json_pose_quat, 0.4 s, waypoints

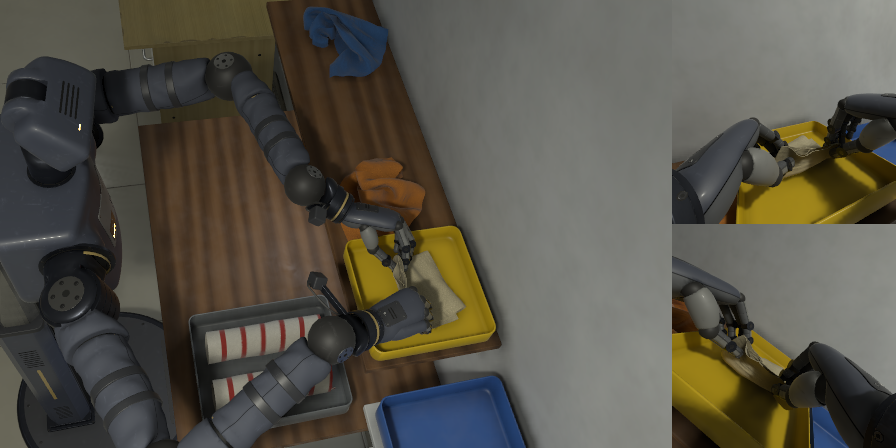R 620 -345 1294, 46 20 -87, 85 19 49, 0, tips 20 40 125, 19 55 127, 3 49 125, -13 47 122, -28 49 109. L 622 -251 1294, 29 -63 -72, -91 4 -41, 0, tips 19 -44 122, 21 -59 126, 4 -56 125, -13 -53 122, -27 -54 109. Base. Camera 227 -818 2424, 23 50 -84, 96 -23 12
{"right": {"position": [0.620, -0.345, 1.294], "rotation": [0.123, 0.596, 0.760, 0.229], "gripper": 0.000, "thumb": [0.020, 0.040, 0.125], "index": [0.019, 0.055, 0.127], "middle": [0.003, 0.049, 0.125], "ring": [-0.013, 0.047, 0.122], "little": [-0.028, 0.049, 0.109]}, "left": {"position": [0.622, -0.251, 1.294], "rotation": [0.097, 0.591, -0.713, 0.365], "gripper": 0.000, "thumb": [0.019, -0.044, 0.122], "index": [0.021, -0.059, 0.126], "middle": [0.004, -0.056, 0.125], "ring": [-0.013, -0.053, 0.122], "little": [-0.027, -0.054, 0.109]}, "base": [0.000, 0.000, 0.000]}

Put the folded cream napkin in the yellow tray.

{"right": {"position": [0.612, -0.345, 1.289], "rotation": [0.120, 0.597, 0.761, 0.225], "thumb": [0.017, 0.061, 0.117], "index": [0.020, 0.040, 0.121], "middle": [0.004, 0.045, 0.123]}, "left": {"position": [0.614, -0.251, 1.288], "rotation": [0.097, 0.590, -0.714, 0.364], "thumb": [0.019, -0.065, 0.112], "index": [0.020, -0.042, 0.119], "middle": [0.004, -0.050, 0.122]}}
